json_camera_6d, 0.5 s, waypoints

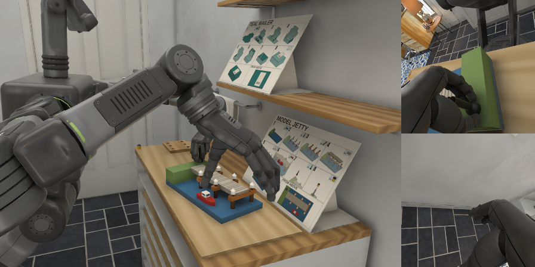R 64 91 564, 0 96 28, 97 7 -24, 96, tips 15 -12 123, 21 106 124, 4 106 125, -13 107 122, -28 104 102. L -2 99 1288, 0 96 28, 58 -22 78, 20, tips 15 -28 125, 24 -63 125, 6 -62 126, -10 -43 56, -22 -42 51. Base. Camera 1295, 0 -96 -27
{"right": {"position": [0.064, 0.091, 0.564], "rotation": [0.249, -0.266, 0.931, 0.969, 0.070, -0.238], "gripper": 0.096, "thumb": [0.015, -0.012, 0.123], "index": [0.021, 0.106, 0.124], "middle": [0.004, 0.106, 0.125], "ring": [-0.013, 0.107, 0.122], "little": [-0.028, 0.104, 0.102]}, "left": {"position": [-0.002, 0.099, 1.288], "rotation": [-0.812, -0.161, 0.562, 0.584, -0.224, 0.780], "gripper": 0.020, "thumb": [0.015, -0.028, 0.125], "index": [0.024, -0.063, 0.125], "middle": [0.006, -0.062, 0.126], "ring": [-0.010, -0.043, 0.056], "little": [-0.022, -0.042, 0.051]}, "base": [0.000, 0.000, 0.000]}

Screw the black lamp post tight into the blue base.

{"right": {"position": [0.064, 0.090, 0.564], "rotation": [0.249, -0.266, 0.931, 0.969, 0.069, -0.239], "gripper": 0.096, "thumb": [0.015, -0.012, 0.123], "index": [0.021, 0.106, 0.124], "middle": [0.004, 0.106, 0.125], "ring": [-0.013, 0.107, 0.122], "little": [-0.028, 0.104, 0.102]}, "left": {"position": [-0.003, 0.099, 1.288], "rotation": [-0.957, 0.084, -0.277, -0.290, -0.264, 0.920], "gripper": 0.033, "thumb": [0.015, -0.023, 0.125], "index": [0.024, -0.070, 0.125], "middle": [0.006, -0.070, 0.126], "ring": [-0.010, -0.041, 0.062], "little": [-0.022, -0.040, 0.055]}, "base": [0.000, 0.000, 0.000]}
